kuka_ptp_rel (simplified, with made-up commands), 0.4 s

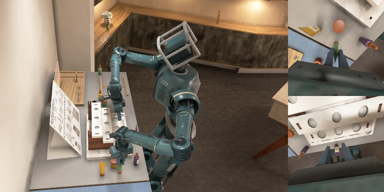R joints 102 6 -102 94 111 -80 81, 366 48 154, -16 -1 -99, 3 -100 0, 36. L joints 99 74 -112 116 86 -78 -31, 383 345 84, 0 1 -100, -96 -29 0, 15. Torso joints 438. Base. Camera 526 1268 1188, -19 -79 -58, -98 17 10

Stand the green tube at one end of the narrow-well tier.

R: PTP_REL {A1 -0.76, A2 -1.04, A3 0.68, A4 4.99, A5 -3.86, A6 -0.21, A7 -9.59}
L: PTP_REL {A1 4.58, A2 -7.64, A3 6.14, A4 -0.36, A5 6.08, A6 -7.10, A7 3.41}
L: GRIP(0.0)
